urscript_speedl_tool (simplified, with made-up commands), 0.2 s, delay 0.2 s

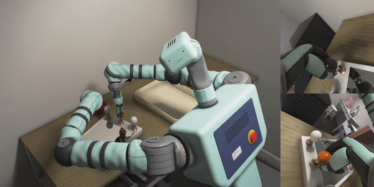R -131 895 1076, 0 100 0, 11 0 -99, 28, tips 14 18 105, 18 60 105, 3 58 105. L -325 893 929, 0 100 0, 95 0 30, 29, tips 13 -18 105, 18 -60 106, 3 -59 105. Base. Camera 995, -2 59 81, 100 4 0

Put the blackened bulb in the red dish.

right: speedl(in_tool([-0.001, 0.002, -0.024, -0.01, 0.01, 0.17]), a=5)
right: rq_move(213)
right: set_thumb([0.000, 0.000, 0.000])
right: set_index([0.000, 0.000, 0.000])
right: set_middle([0.000, 0.000, 0.000])
left: speedl(in_tool([0.001, -0.001, -0.028, -0.01, 0.00, 0.13]), a=5)
left: rq_move(212)
left: set_thumb([0.000, 0.000, 0.000])
left: set_index([0.000, 0.000, 0.000])
left: set_middle([0.000, 0.000, 0.000])
set_base([0.000, 0.000, 0.00])
